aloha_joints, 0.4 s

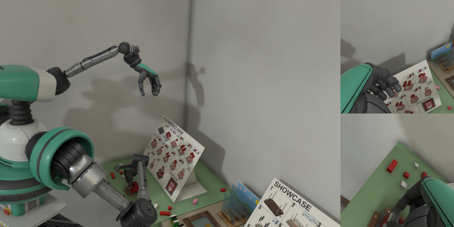R joints 23 49 -35 114 65 -59 -23, 428 -132 39, 1 3 -100, 50 87 3, 3, tips 16 34 124, 16 60 125, 7 45 63, -10 43 56, -22 42 51. L joints 125 -11 -81 36 111 -79 26, 509 -197 500, -27 -22 -94, -82 57 10, 45, tips 15 -17 124, 21 -77 125, 4 -77 125, -13 -77 122, -28 -80 109. Torso joints 267. Base. Camera -427 -862 878, 79 47 -38, 52 -85 3
[2.177, -0.199, -1.419, 0.621, 1.945, -1.373, 0.454, 0.47, 0.015, -0.017, 0.124, 0.021, -0.077, 0.125, 0.004, -0.077, 0.125, -0.013, -0.077, 0.122, -0.028, -0.080, 0.109, 0.397, 0.861, -0.609, 1.981, 1.129, -1.025, -0.404, 0.03, 0.016, 0.034, 0.124, 0.016, 0.060, 0.125, 0.007, 0.045, 0.063, -0.010, 0.043, 0.056, -0.022, 0.042, 0.051, 0.267, 0.000, 0.000, 0.000]

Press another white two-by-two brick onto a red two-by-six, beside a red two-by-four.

[2.178, -0.203, -1.419, 0.614, 1.945, -1.374, 0.452, 0.47, 0.015, -0.017, 0.124, 0.021, -0.078, 0.125, 0.004, -0.077, 0.125, -0.013, -0.077, 0.122, -0.028, -0.079, 0.109, 0.383, 0.876, -0.601, 1.986, 1.140, -1.017, -0.413, 0.00, 0.017, 0.045, 0.121, 0.017, 0.050, 0.122, 0.007, 0.045, 0.063, -0.010, 0.043, 0.056, -0.021, 0.041, 0.051, 0.267, 0.000, 0.000, 0.000]
